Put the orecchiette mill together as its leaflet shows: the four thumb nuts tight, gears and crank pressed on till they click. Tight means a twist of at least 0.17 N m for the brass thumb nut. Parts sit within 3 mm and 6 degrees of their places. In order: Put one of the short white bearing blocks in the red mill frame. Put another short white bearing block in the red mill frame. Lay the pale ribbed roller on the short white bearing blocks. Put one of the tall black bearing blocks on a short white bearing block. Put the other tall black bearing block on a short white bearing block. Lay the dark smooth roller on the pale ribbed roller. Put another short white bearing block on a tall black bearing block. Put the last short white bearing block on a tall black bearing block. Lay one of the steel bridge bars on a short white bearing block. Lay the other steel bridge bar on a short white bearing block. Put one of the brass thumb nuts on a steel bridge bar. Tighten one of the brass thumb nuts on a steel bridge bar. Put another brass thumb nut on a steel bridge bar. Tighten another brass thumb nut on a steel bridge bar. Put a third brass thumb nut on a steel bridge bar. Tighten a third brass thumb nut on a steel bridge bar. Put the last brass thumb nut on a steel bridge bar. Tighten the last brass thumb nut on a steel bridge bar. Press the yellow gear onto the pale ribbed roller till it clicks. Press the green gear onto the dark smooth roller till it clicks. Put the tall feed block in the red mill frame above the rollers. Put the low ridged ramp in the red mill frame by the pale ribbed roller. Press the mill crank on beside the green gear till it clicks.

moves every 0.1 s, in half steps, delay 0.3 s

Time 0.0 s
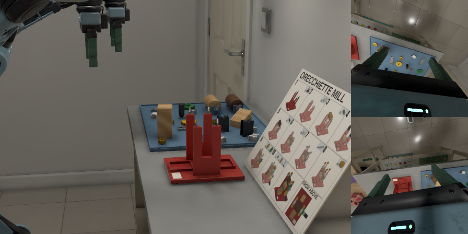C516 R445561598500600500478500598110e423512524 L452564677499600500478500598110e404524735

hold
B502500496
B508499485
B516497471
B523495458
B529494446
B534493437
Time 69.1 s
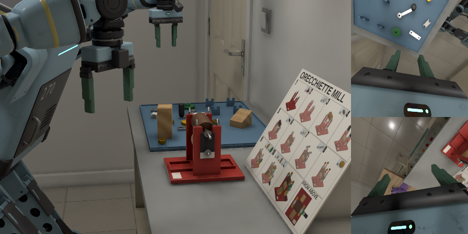C516 R467571532500600500557500582110e399538495 L489571730500600500406500467047e439545776

B494531540
B495528536
B496524531
B496520525
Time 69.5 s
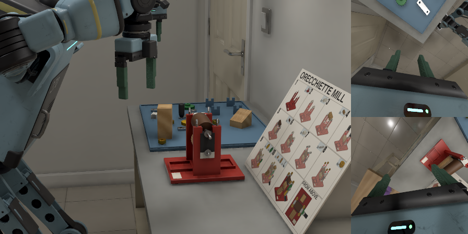C516 R479571559500600500546500589110e417538514 L475571759500600500411500454047e418545797

B497515519
B498509512
hold
hold
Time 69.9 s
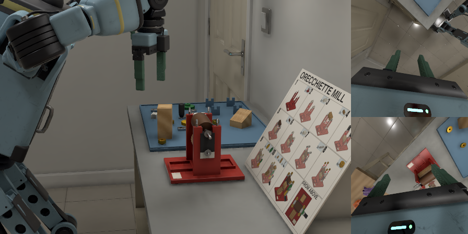C516 R485571579500600500538500593110e428538529 L463571777500600500416500446047e402545811

hold
hold
hold
hold
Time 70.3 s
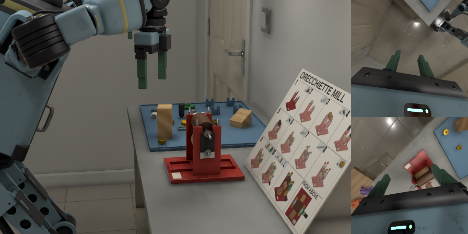C516 R486571581500600500537500593110e430538532 L461571779500600500416500445047e398545814

hold
hold
R491514501500500500460
R480534502500500500460
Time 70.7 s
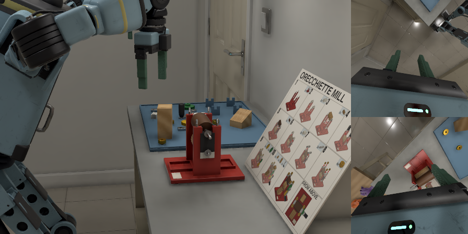C516 R486571581500600500537500593110e430538532 L461571779500600500416500445047e398545814

R465558500500500500460
R452578499500500500460
R444590500500500500471
R441594501
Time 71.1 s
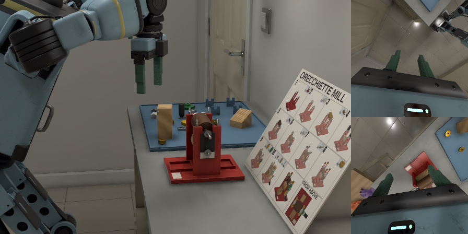C516 R483576581501600500537500593086e429540531 L461571779500600500416500445047e398545814

R443590501
R449580502
R462560501
R476538500
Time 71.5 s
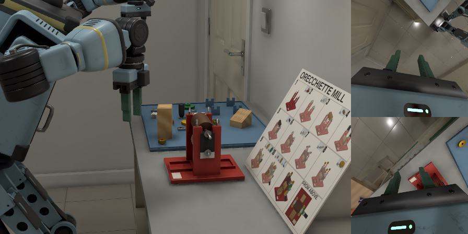C516 R471596581501600500537500593050e420555526 L461571779500600500416500445047e398545814

R488518502
R497506501
hold
hold
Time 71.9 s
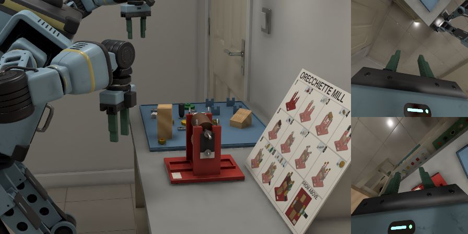C516 R464608581500600500537500593050e412566525 L461571779500600500416500445047e398545814

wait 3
Re500516500
Re503524503
Re505524504
Re503522503
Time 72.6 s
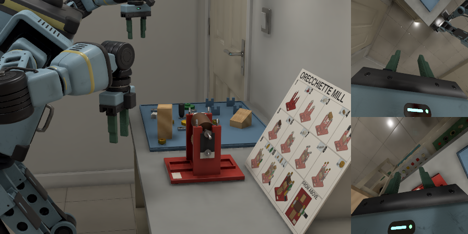C516 R464608581500600500537500593050e412566525 L461571779500600500416500445047e398545814

Re503526503
Re506532507
Re506534507
Re507538509
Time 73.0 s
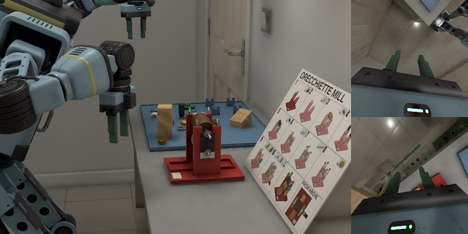C516 R464608581500600500537500593050e413571526 L461571779500600500416500445047e398545814

Re509536510
hold
hold
hold
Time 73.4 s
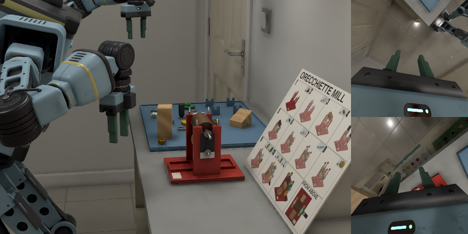C516 R464608581500600500537500593050e414579527 L461571779500600500416500445047e398545814

hold
R508524508502500501500e499486497
R513550516
R514558517
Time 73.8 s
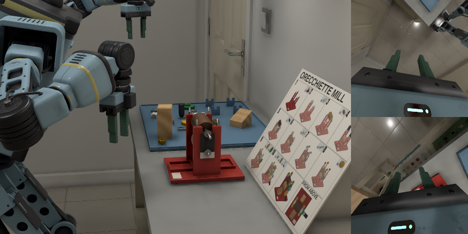C516 R464608581500600500537500593050e414581528 L461571779500600500416500445047e398545814

R513546514
R509508510
R504470506
R503452508
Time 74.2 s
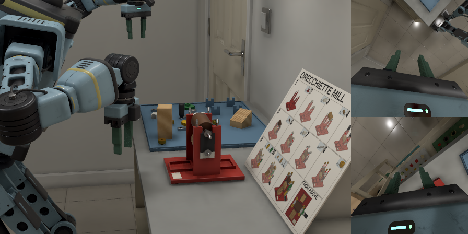C516 R466618584500600500537500593050e415578528 L461571779500600500416500445047e398545814

R502452510
R502454510e518470499
R502454510e528510510
R503454512
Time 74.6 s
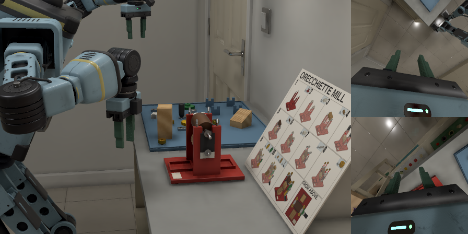C516 R467612585500600500537500593050e418572527 L461571779500600500416500445047e398545814

R506458522
R507460534e566536529
R508462538499498502500e567506527
R508462536e557478520
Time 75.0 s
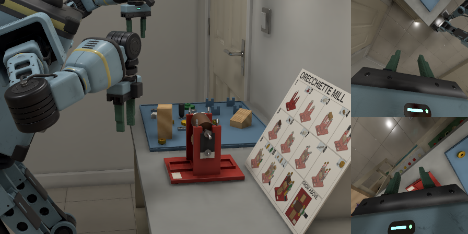C516 R468602588500600501537499593050e424571528 L461571779500600500416500445047e398545814

R509464545500498500500e557470520
R512474564501496498500e572476535
R513486580e583486549
R518498595502496501500e590486563
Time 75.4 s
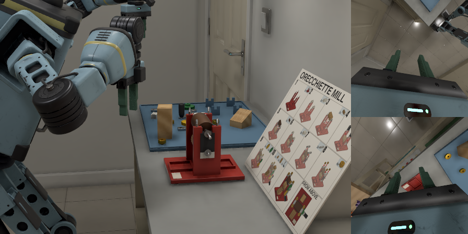C516 R469593596499600500536500593050e437574534 L461571779500600500416500445047e398545814

R521512609502494501500e594494580
R520524620501494498500e593512597
R520532624501496498500e585522606
R520536624502496501500
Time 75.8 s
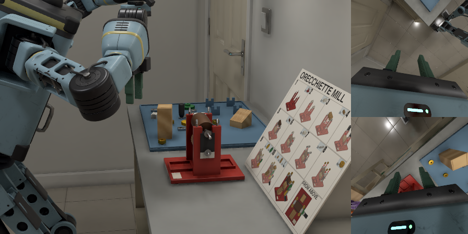C516 R472591615499600500533500594050e455569545 L461571779500600500416500445047e398545814

R520536624502494501500
R520536624503494499500
R520536624503496499500e540482600
R521536622501496498500e535444591
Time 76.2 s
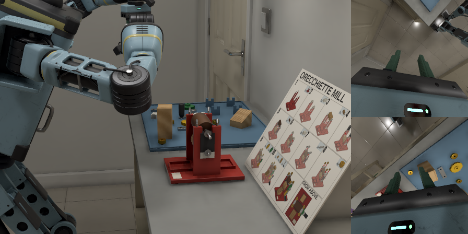C516 R476598642499600500530501596050e473573568 L461571779500600500416500445047e399545814

R524536621501494498500e527440594
R523536623503494499500e518472606
R523536623e506502612
R521538613503496499500
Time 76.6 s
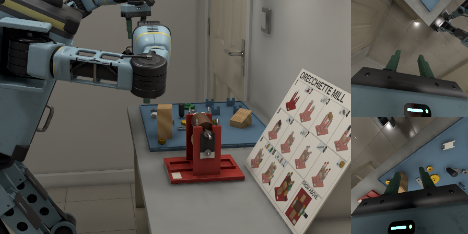C516 R480606669500600499526501597050e483569592 L461571779500600500416500445047e398545814

R518540595
R511540566503496499500
R506536531
R501528507
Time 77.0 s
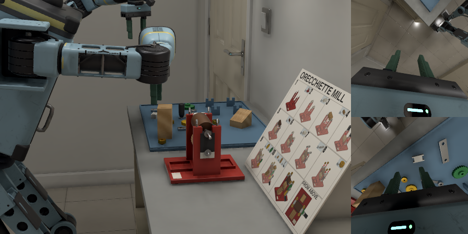C516 R484614695500600499523501597050e484566616 L461571779500600500416500445047e398544814

hold
hold
hold
hold
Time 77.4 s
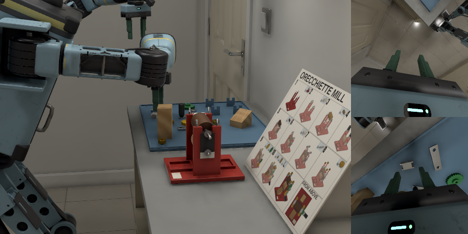C516 R485621701500600500521500598050e482570624 L461571779500600500416500445047e398545814

hold
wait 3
R504514495502502501500
R506528492
R505534493501500503500
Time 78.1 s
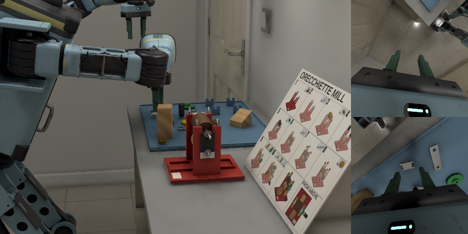C516 R485621701500600500522500598050e482570624 L461571779500600500416500445047e398545814

R503530499
R501522498
R500512500
hold
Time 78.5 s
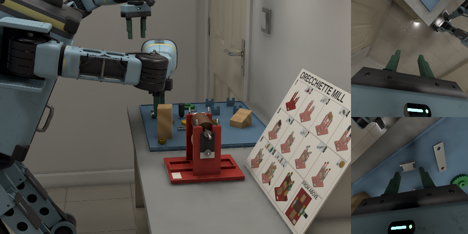C516 R486626700499600501522499597050e482573622 L461571779500600500416500445047e398545814

hold
R500500500500500500460
R500500500500500500460
R500500500500500500460
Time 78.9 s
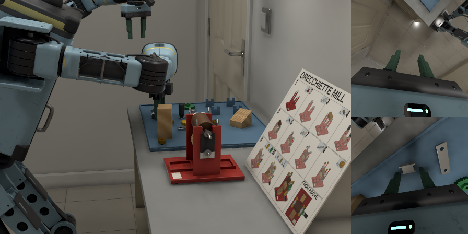C516 R486629700499600501522499598050e482574622 L461571779500600500416500445047e398545814

R500500500500500500490
R500500500500500500490
R500500500500500500490
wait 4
R500480500
R501454498
R504422491
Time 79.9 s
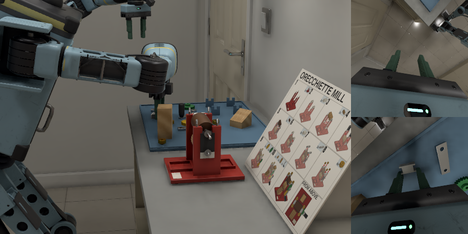C516 R486629700499600501522499598035e482574622 L461571779500600500416500445047e398545814

R506404476500502500500
R515412441500514500500
R523434407499526502500
R527454387499532502500
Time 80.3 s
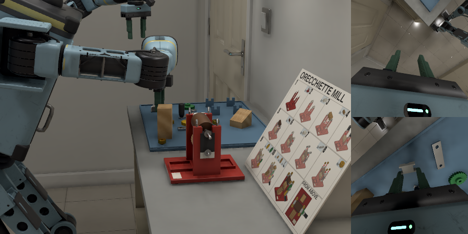C516 R486619699499600501522499598035e483569621 L461571779500600500416500445047e398545814

R528468379497532501500
R529474377497532501500e486480392
R530474380497532501500e477464388
R529474377497532501500e469468395
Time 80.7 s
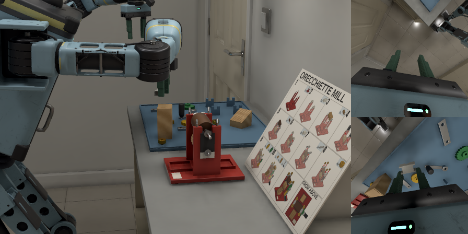C516 R491603681499600502538498593035e485562605 L461571779500600500416500445047e398545814

R529474377499532502500
R528474379500530500500
R528476379498530499500
R531474378497532501500
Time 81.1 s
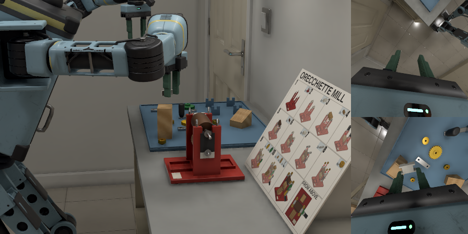C516 R498597654499600501559500581035e480556580 L461571779500600500416500445047e398545814

R530474380497532501500
R528474379498530499500
R528474379498530499500e450488444
R528474379498530499500e452484451
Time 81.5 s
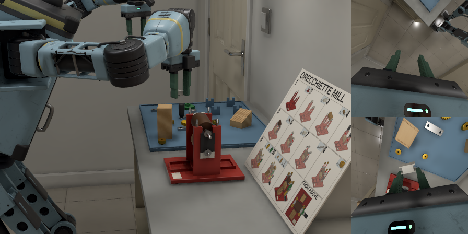C516 R505592628499600501576500565035e471555561 L461571779500600500416500445047e398544814

R527474381498530499500
R530472380498532499500
R530474380497532501500
R529478382498532499500
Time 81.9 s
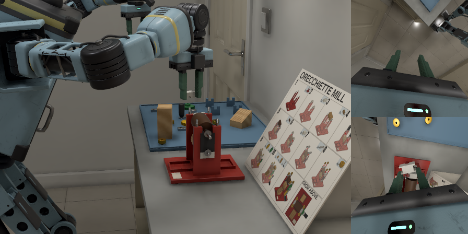C516 R511586601500600501589500545035e460553548 L461571779500600500416500445047e398545814

R524488393498530499500
R516516427498518499500
R510544463498506499500
R504548486
